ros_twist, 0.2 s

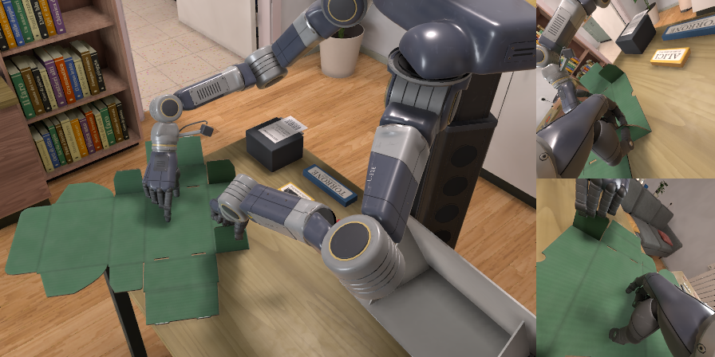R 528 -76 16, 0 0 -100, 27 96 0, 50, tips 16 3 124, 15 91 125, 6 44 74, -10 40 66, -21 39 59. L 387 80 52, 8 0 -100, -5 100 0, 0, tips 18 -37 104, 19 -52 105, 6 -43 70, -10 -40 63, -21 -39 57. Base. Camera 447 888 903, -12 -75 -65, -98 17 -1

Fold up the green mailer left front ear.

right_twist: {linear: {x: 0.000, y: 0.000, z: 0.000}, angular: {x: 0.00, y: 0.00, z: 0.00}}
right_gripper: {position: 0.035}
right_thumb: {thumb_x: 0.006, thumb_y: 0.001, thumb_z: -0.006}
right_index: {index_x: 0.000, index_y: 0.000, index_z: 0.000}
right_middle: {middle_x: 0.000, middle_y: 0.000, middle_z: 0.000}
right_ring: {ring_x: 0.000, ring_y: 0.000, ring_z: 0.000}
right_little: {little_x: 0.000, little_y: 0.000, little_z: 0.000}
left_twist: {linear: {x: 0.000, y: 0.000, z: 0.000}, angular: {x: 0.00, y: 0.00, z: 0.00}}
left_gripper: {position: 0.000}
left_thumb: {thumb_x: 0.000, thumb_y: 0.000, thumb_z: 0.000}
left_index: {index_x: 0.000, index_y: 0.000, index_z: 0.000}
left_middle: {middle_x: 0.000, middle_y: 0.000, middle_z: -0.005}
left_ring: {ring_x: 0.000, ring_y: 0.000, ring_z: -0.006}
left_little: {little_x: 0.003, little_y: 0.000, little_z: -0.009}
cmd_vel: {linear: {x: 0.000, y: 0.000}, angular: {z: 0.00}}
